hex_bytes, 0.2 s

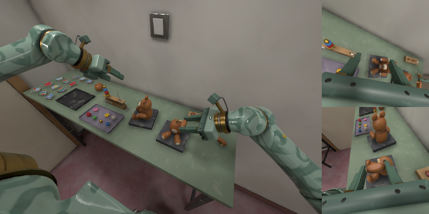R 94 366 272, -73 57 37, 44 -1 90, 46. L -202 260 442, 42 76 49, 90 -28 -34, 70. Base. Head 26 45. Camera 495, 0 71 71, 100 0 0

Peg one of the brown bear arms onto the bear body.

6288777F27E580480EAB88008008008008008005DC800800800800800
